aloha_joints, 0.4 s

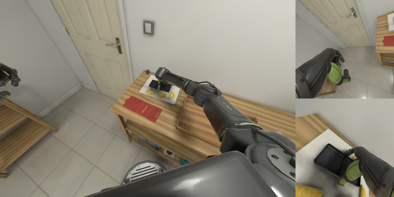R joints 66 25 -74 53 33 -67 74, 674 -276 24, 1 0 -100, 79 -61 1, 96, tips 15 -12 123, 24 104 125, 7 106 125, -10 40 66, -21 39 59. L joints -2 111 29 121 98 -72 41, 402 332 376, 1 1 -100, -100 0 -1, 15, tips 17 -26 107, 18 -68 108, 6 -43 74, -10 -40 66, -22 -39 60. Torso joints 450. Base. Head -14 50. Camera 98 -17 594, 62 -16 -77, -24 -97 0
[-0.032, 1.932, 0.500, 2.105, 1.705, -1.249, 0.712, 0.15, 0.017, -0.026, 0.107, 0.018, -0.068, 0.108, 0.006, -0.043, 0.074, -0.010, -0.040, 0.066, -0.022, -0.039, 0.060, 1.145, 0.441, -1.285, 0.931, 0.576, -1.169, 1.297, 1.00, 0.015, -0.012, 0.123, 0.024, 0.104, 0.125, 0.007, 0.106, 0.125, -0.010, 0.040, 0.066, -0.021, 0.039, 0.059, 0.450, 0.000, 0.000, 0.000, -0.243, 0.872]

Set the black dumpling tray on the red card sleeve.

[-0.032, 1.932, 0.500, 2.105, 1.705, -1.249, 0.712, 0.15, 0.017, -0.025, 0.107, 0.018, -0.068, 0.108, 0.006, -0.043, 0.075, -0.010, -0.040, 0.066, -0.021, -0.039, 0.060, 1.147, 0.448, -1.279, 0.941, 0.582, -1.172, 1.296, 0.83, 0.015, 0.004, 0.124, 0.024, 0.092, 0.125, 0.007, 0.094, 0.125, -0.010, 0.041, 0.065, -0.021, 0.039, 0.060, 0.450, 0.000, 0.000, 0.000, -0.241, 0.872]
